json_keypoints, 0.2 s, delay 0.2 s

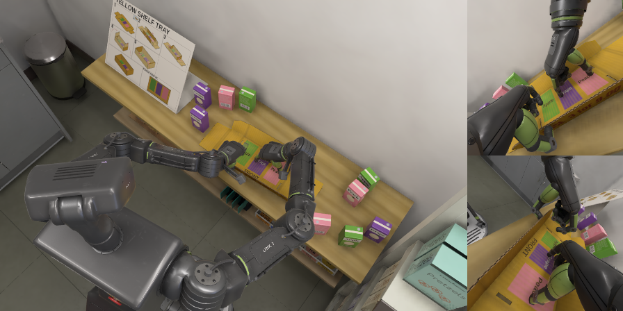R 564 -138 815, 1 -1 -100, 0 100 -1, 58, tips 15 -2 125, 11 99 125, 6 44 68, -10 41 60, -22 40 54. L 514 -37 846, 15 0 -99, -99 7 -15, 28, tips 16 -17 107, 16 -77 107, 6 -44 74, -10 -40 66, -21 -39 60. Base. Camera -56 -364 2116, 41 24 -88, 49 -87 -1
{"right": {"points": [562.9, -136.0, 935.4, 563.8, -176.8, 815.9, 563.7, -98.4, 814.9], "thumb": [15.2, -2.0, 125.4], "index": [11.5, 99.0, 124.8], "middle": [6.3, 43.7, 67.9], "ring": [-9.6, 41.1, 60.4], "little": [-21.5, 40.1, 54.5]}, "left": {"points": [495.4, -36.8, 964.7, 489.9, -35.5, 842.4, 537.6, -38.9, 849.8], "thumb": [16.4, -17.2, 106.6], "index": [16.3, -77.5, 107.4], "middle": [6.0, -43.7, 74.1], "ring": [-9.7, -40.1, 65.8], "little": [-21.3, -39.2, 59.7]}, "base": [0.0, 0.0, 0.000]}

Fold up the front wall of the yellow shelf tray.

{"right": {"points": [558.4, -140.3, 918.3, 558.0, -182.2, 799.0, 557.0, -102.5, 797.6], "thumb": [15.4, -3.6, 124.8], "index": [15.4, 97.8, 125.5], "middle": [6.4, 43.9, 72.1], "ring": [-9.6, 40.4, 62.4], "little": [-21.1, 39.8, 57.3]}, "left": {"points": [521.4, -30.6, 955.8, 516.3, -29.2, 833.6, 562.5, -32.0, 840.7], "thumb": [13.6, -18.0, 104.5], "index": [16.1, -77.4, 107.2], "middle": [6.0, -43.8, 74.2], "little": [-21.1, -39.2, 59.8]}, "base": [-0.1, 0.1, 0.000]}
